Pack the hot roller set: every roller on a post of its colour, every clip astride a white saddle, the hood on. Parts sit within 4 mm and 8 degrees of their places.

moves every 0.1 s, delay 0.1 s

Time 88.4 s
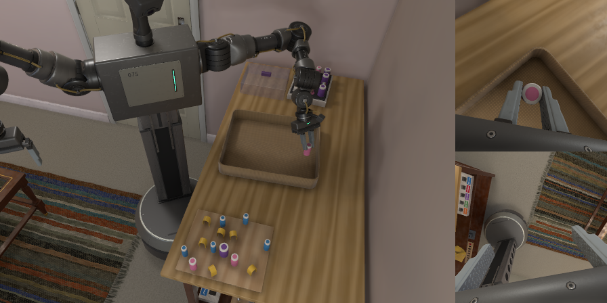C549 R352683394500600500404500471110e317608448 L588759484522587455411499455026e574683573

L520500557500490499500e468509543
L519499556500490499500
L518499557501490500500
L517499556501490500500e469500532
L516498555500490499500e467502530
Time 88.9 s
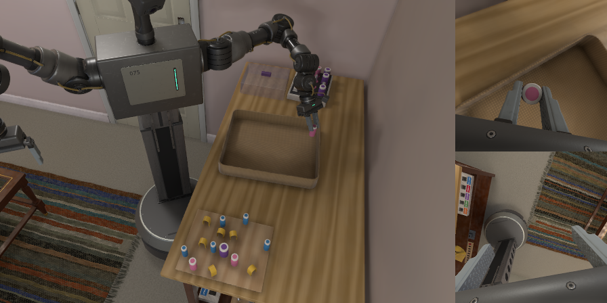C549 R353682394499600500404499471110e317608447 L599759513530587460420499440026e558685595

L516499556500489499500e467502528
L516499558500489500500e470500523
L516500558500490500500e473500519
L516500559500490500500e474500517
L515500559500490500500e477499514
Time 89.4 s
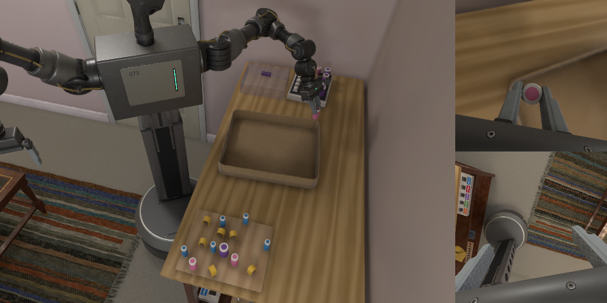C549 R352683394500600500404500471110e317609447 L607759541536587466432500427026e541685608

L514500559501489500500e481498511
L513499558501489499500
L513499558500490499500
L513500559500490500500
L512500558500490500500
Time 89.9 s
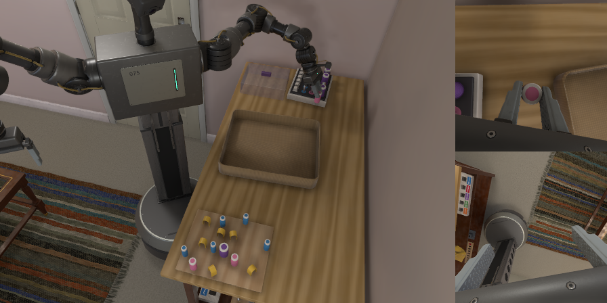C549 R352683394500600500404500471110e317609447 L615759571542586473446500416026e530683615

L512500560501489500500e498500501
L512500559501490499500e499501500
L512500559500490499500e505501499
L510500559500490500500e509501497
L511498559500489500500
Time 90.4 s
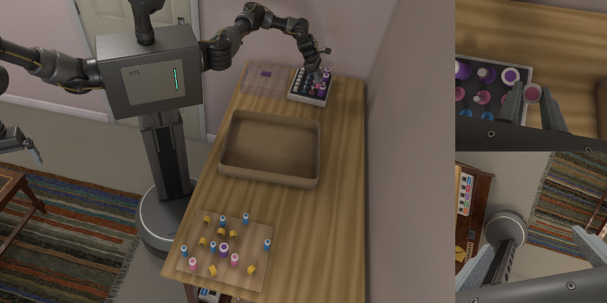C549 R352683394500600500404500471110e317609447 L621759601546587480462499408026e527682616

L511499559501489500500
L510501557501490500500
L509501551501491499500
L506502542501492499500
L504503528501494500500
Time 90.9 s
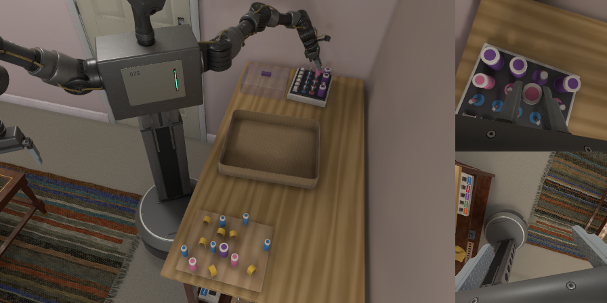C549 R352683394500600500404500471110e317609447 L626759629549587488478500403026e534681613

L502504516500497500500
L500503506
hold
hold
hold
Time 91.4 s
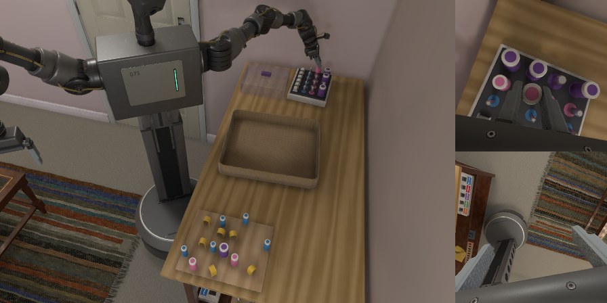C549 R352683394500600500404500471110e317609447 L628761635549587491481500402026e539683611

hold
hold
L497500497
hold
hold
hold
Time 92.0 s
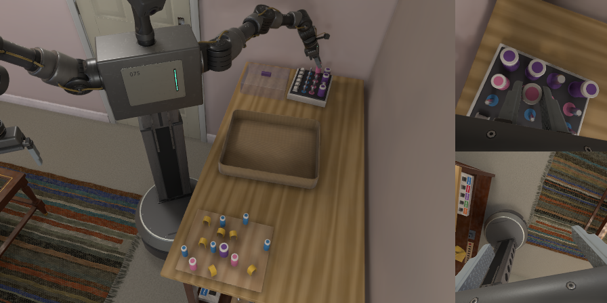C549 R352683394500600500404500471110e317609447 L627761634549587491481500402026e538683611

L498506499
L498514499
L498519499
L498521499
L498524499
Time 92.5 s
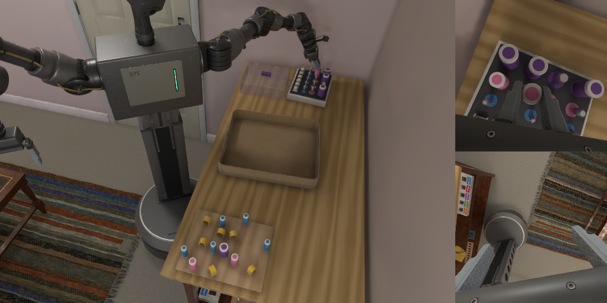C549 R352683394500600500404500471110e317609447 L627765634549587490481500402026e539686610

L498527499
L498523499
L498515499
L498507499
hold
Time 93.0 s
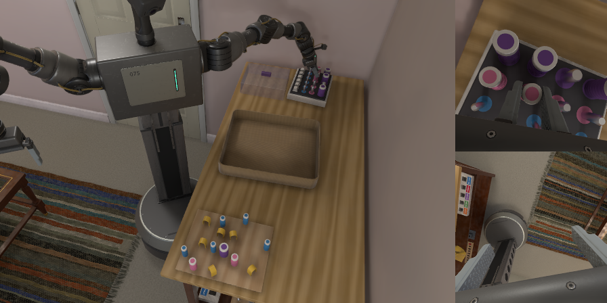C549 R352683394500600500404500471110e317609447 L628777634549587490481500402026e542693607

hold
hold
hold
L497501499500500500513
hold
hold
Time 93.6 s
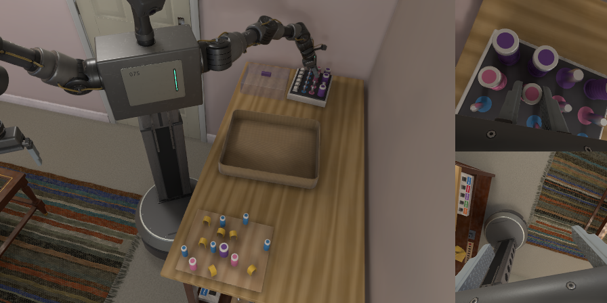C549 R352683394500600500404500471110e317609447 L627777634549586490481500402028e542694607

hold
L498495498
L498488498
L497481499
L497475499
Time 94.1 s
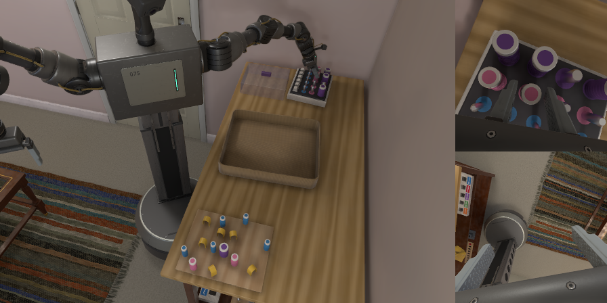C549 R352683394500600500404500471110e317609447 L628775634549586490481500402039e541693608

L496477492
L495483480500501500500
L493492465500502500500e487499509
L491496451500504500500e483504508
L490499443500505500500e485507506
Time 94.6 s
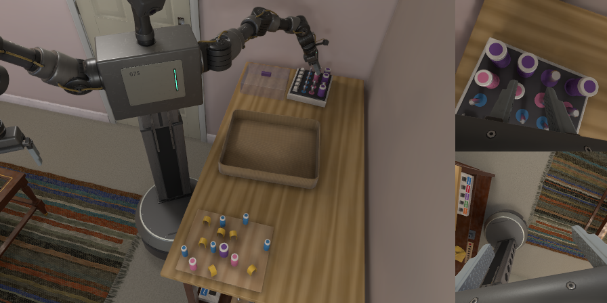C549 R352683394500600500404500471110e317609447 L626766627549587490480500402039e534686613

L490499439500505500500e491506504
L490500438499505500500e496507501
L489500439499505500500e500508499
L489500439499505500500e504508497
L488500439500505500500e508509495
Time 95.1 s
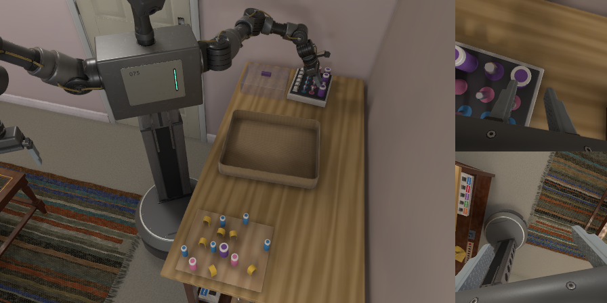C549 R352683394500600500404500471110e317609447 L622766598548586486473500404039e528689616

L488499439500505500500
L487500438500505500500
L486500440499505501500
L486500441499505501500e521506488
L485499440500505500500e524508485
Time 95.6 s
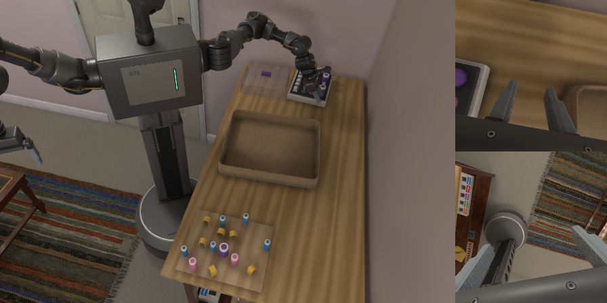C549 R352683394500600500404500471110e317609447 L616766568547587483465500406039e532691613

L484500439500505500500e527507483
L483500440500505500500e530504480
L483500441500505500500e532503477
L482499441500505500500e534502474
L481500442500505500500e536499470
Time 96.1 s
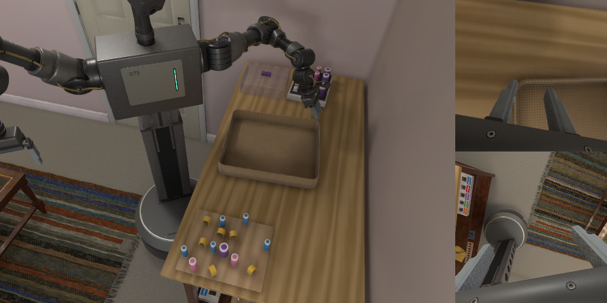C549 R352683394500600500404500471110e317609447 L609766538546586479457501410039e545693605

L479500441499505501500e538497464
L478500442500505501500e540494459
L477499442500505500500e540492454
L476499443500505500500e539488449
L475499444500505500500e538483444
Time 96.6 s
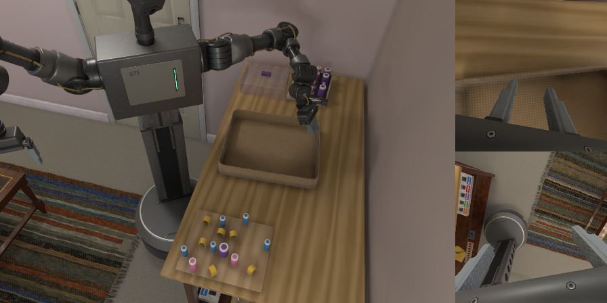C549 R352683394500600500404500471110e317609447 L599766509543587475450500414039e565691586

L475499444500504500500e537479436
L473499444500504500500e532476428
L472499444500505500500e525479426
L470499445500505501500e516486428
L468500446500505501500e509490426
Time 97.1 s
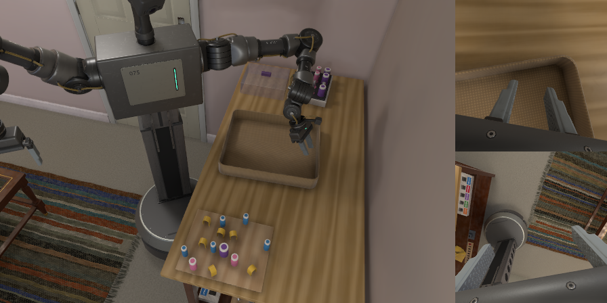C549 R352683394500600500404500471110e317609447 L587766481542586472443500418039e582680552

L467501447500505501500e504493428
L469498447499505500500
L467499450500504500500
L467499452500504500500
L466500451500505500500
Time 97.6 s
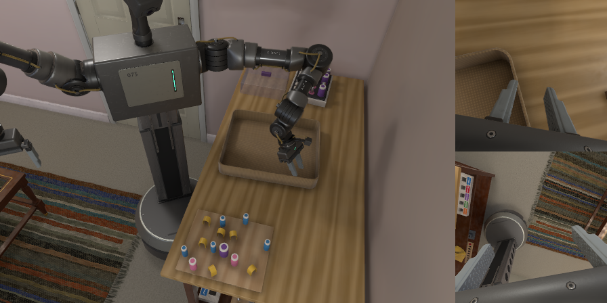C549 R351683393500600500404500471110e317608448 L572766453539587468436500423039e584676515

L465500451500505500500
L463499450499505500500e475496439
L463499451500505500500
L462499450500505500500
L462499452500505500500
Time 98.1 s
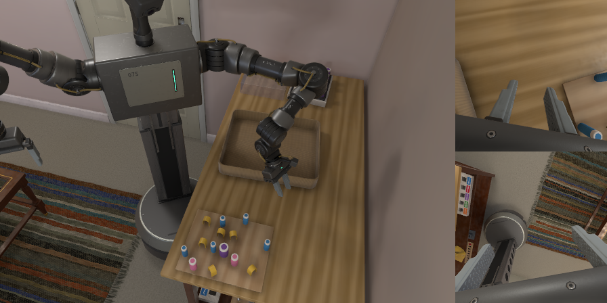C549 R352683393500600500404500471110e317608448 L555766428536587465430500428039e573675483

L462499454499505500500
L461500454499505500500
L460500454500504500500e461502458
L460500453500504500500e459501461
L460499453499505500500
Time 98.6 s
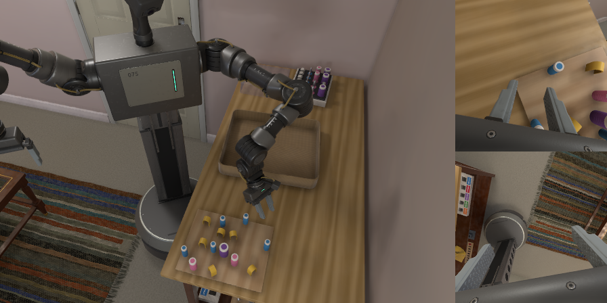C549 R352683394500600500404500471110e317608448 L536766404533587463425500434039e556676461

L460499455499505500500
L460501456499505500500
L460506457500505500500
L464513461500505500500
L471519467499504500500
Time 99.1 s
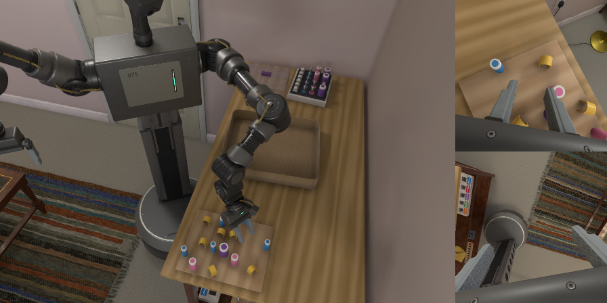C549 R352683393500600500404500471110e317608448 L516767380530587460420500440039e535678446

L481521479499503500500
L491518490
L498512498
hold
L500501502
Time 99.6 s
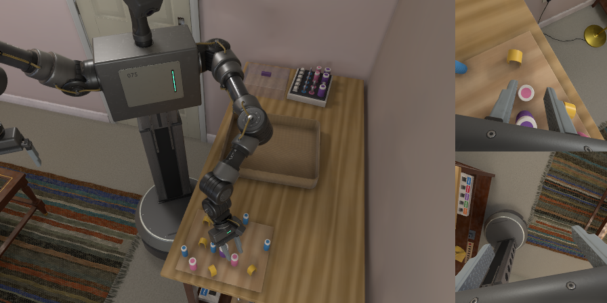C549 R352683393500600500404500471110e317608448 L507776370528587459417500444039e523686441

hold
hold
hold
hold
L501500502
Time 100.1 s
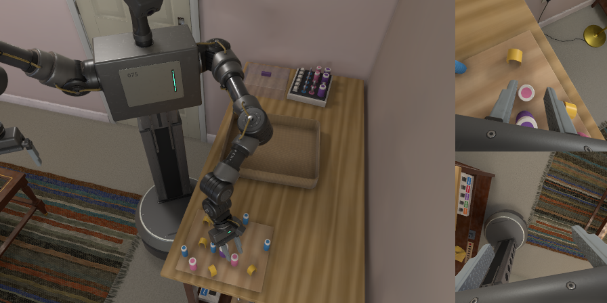C549 R352683393500600500404500471110e317608448 L507776370528587459417500444039e523686441

L502500504
hold
hold
hold
L500505501
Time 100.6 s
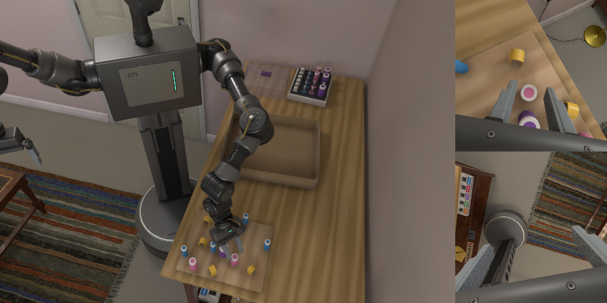C549 R352683393500600500404500471110e317608448 L508776371528587459417500444039e523686441

L500511501
L500519502
L499521501
L499519502
L499513501
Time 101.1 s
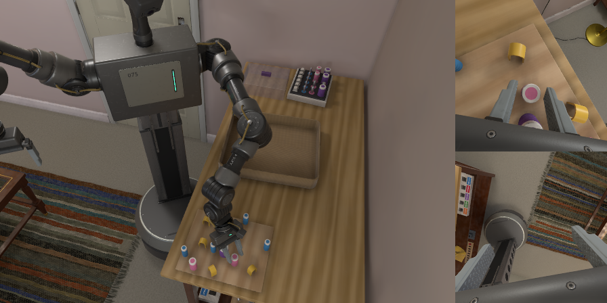C549 R352683393500600500404500471110e317608448 L508784371528587459417500444039e522690441

hold
L499502501500501500500
hold
hold
L500500501500500500483
hold
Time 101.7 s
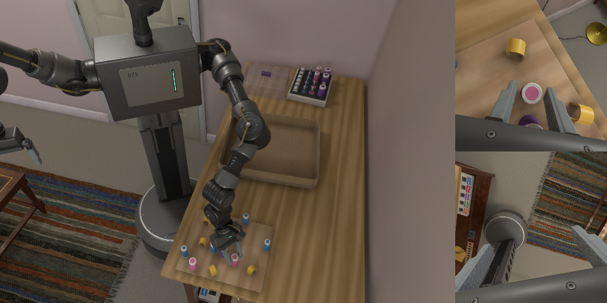C549 R352683393500600500404500471110e317608448 L508786371527587458417500445039e522693441

hold
hold
L499499502500500500493
hold
L500498501
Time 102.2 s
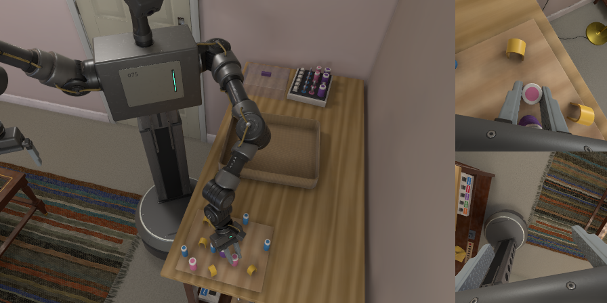C549 R352683393500600500404500471110e317608448 L508786371527587459417500445025e522693441

L500493501500499500504
L501485502e500487498
L504471506500499500500e508478500
L508460511500498499500e516472503
L515455519500497500500e524470508
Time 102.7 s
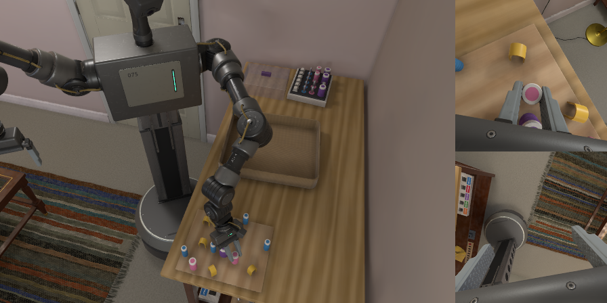C549 R352683393500600500404500471110e317608448 L509780371528587459417500444025e523688441

L521457526500497500500e531469512
L528464533500497500500
L532473537500497500500
L536484541501496500500
L537492544501496500500
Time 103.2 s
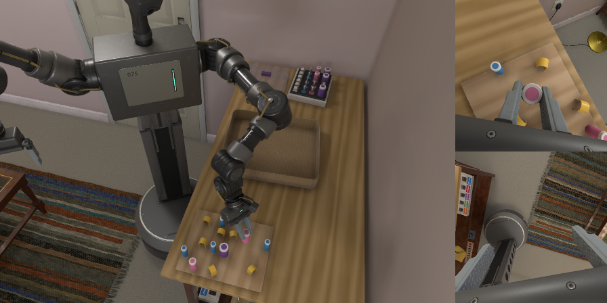C549 R352683393500600500404500471110e317608448 L519761384530586459420500440025e540674449

L538498546501497500500
L539499547500497500500
L538500548500497500500e537496537
L537501548500496500500
L536501548
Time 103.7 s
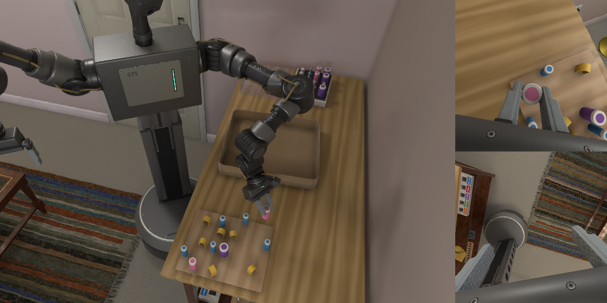C549 R352683393500600500404500471110e317608448 L538759406532587461423500436025e560671465

L536500547501497500500
L536500548501497499500
L535500548500496499500
L534500550500497500500
L534500551500497500500e523503561
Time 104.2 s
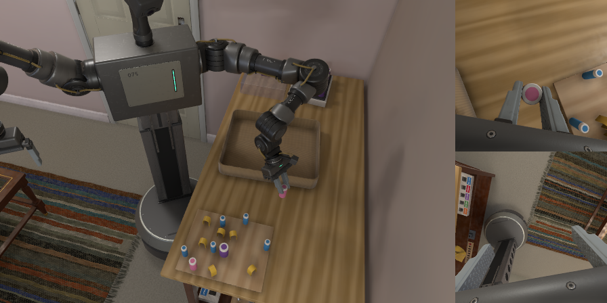C549 R352683393500600500404500471110e317608448 L557759430534587464427500432025e576672489

L533499550500497500500
L532499551500496500500
L530500552500496500500
L530500552500497500500
L529500552500497500500
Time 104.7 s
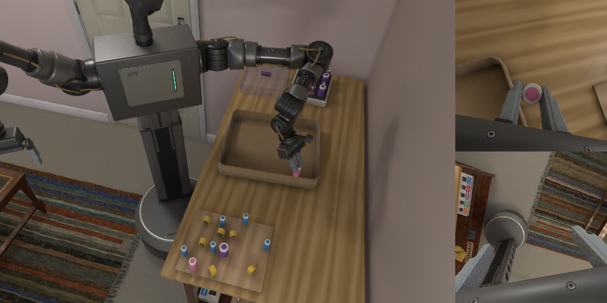C549 R352683393500600500404500471110e317608448 L573759455536587466431500427025e585675523

L528500553500497500500
L526500553500497499500
L525499554500497499500e480516571
L524499554500497500500e474519568
L523500555500496500500
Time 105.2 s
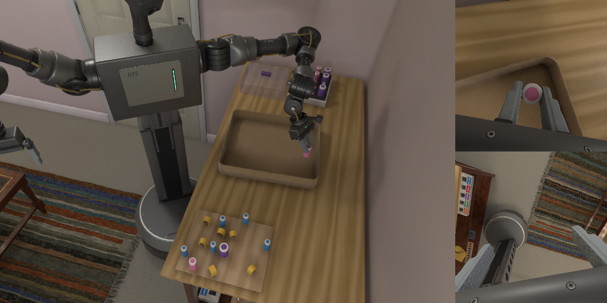C549 R352683394500600500404500471110e317608448 L588759481538587468435500424025e579681561

L523500556500496499500
L521500557500497499500
L520500556500497500500e462514548
L518499556500497500500
L517499556500497500500
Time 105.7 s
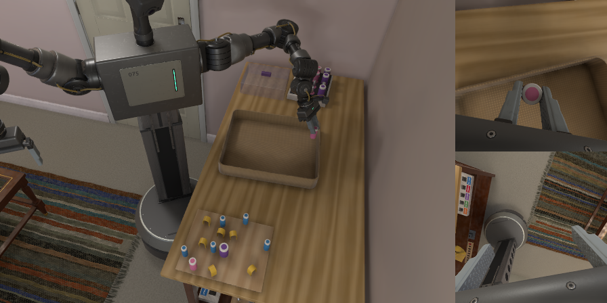C549 R352683394500600500404500471110e317608447 L599759509539587470439500421025e561689591

L515499556500497499500e463504532
L513498556500497499500e464504528
L513498557500496499500e466504524
L513499556500496500500e471503519
L513500558500497500500e474500516
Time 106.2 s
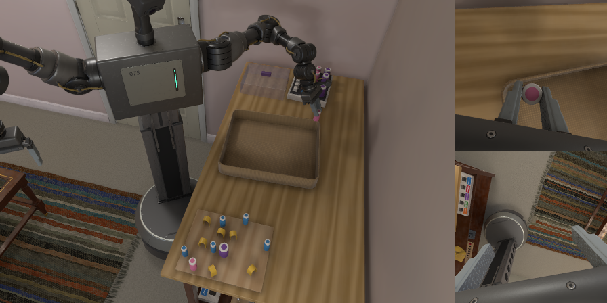C549 R352683394500600500404500471110e317609447 L608759538541587471444500417025e543691607

L513501559500497500500e477497514
L512500559501497499500e481496511
L511499559501496499500e483498509
L509499558500496500500
L508499558500497500500
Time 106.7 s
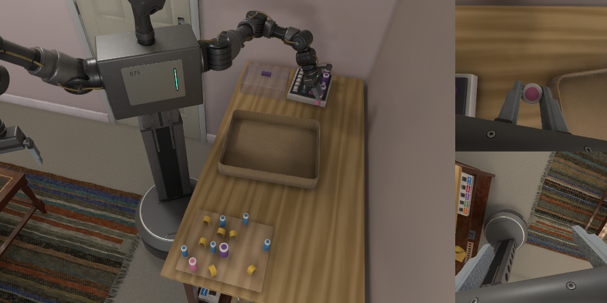C549 R352683394500600500404500471110e317609447 L614759567543587474448500415025e530690614

L508499558500497500500
L509500559500497499500
L509501560501496500500e503495498
L508500558501497500500
L507499556501497500500
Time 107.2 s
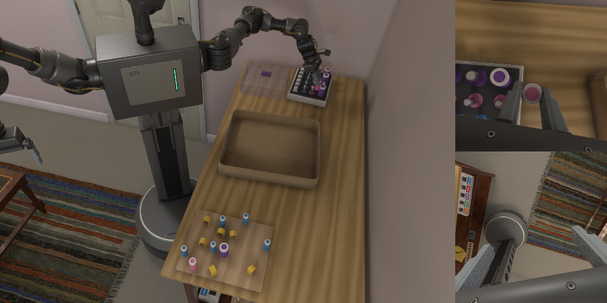C549 R352683394500600500404500471110e317609447 L619759597544587476453500412025e527686616

L505500550500497499500
L504502541500497499500
L502504528
L501504516501499500500
L500503507
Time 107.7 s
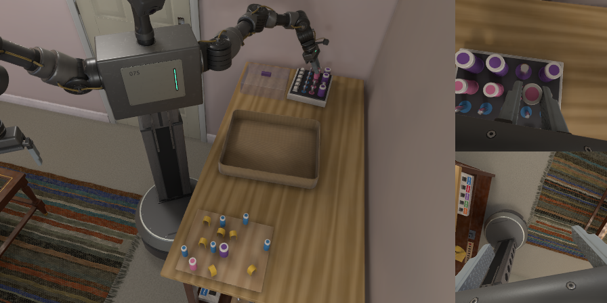C549 R352683394500600500404500471110e317609447 L622760620545586478456500410025e532683614

hold
hold
hold
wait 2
L498500498
L497500497
